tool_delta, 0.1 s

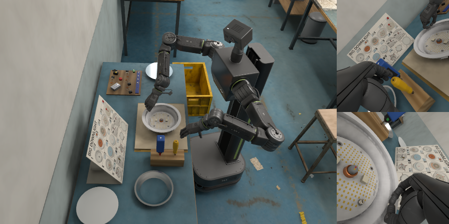R -53 1324 1231, -29 95 5, -37 -7 -93, 0, tips 15 32 91, 17 43 92, 6 38 55, -8 36 49, -18 34 44. L 179 1173 920, 0 100 0, 99 0 -15, 81, tips 13 10 103, 18 -89 104, 3 -90 105, -11 -90 102, -24 -88 86. Base. Camera 1410, 4 74 68, 100 -5 0

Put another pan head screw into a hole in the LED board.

R489479498506498523500t500504499i500495497r500500500l500500500 L500500500500500500500 B500500500
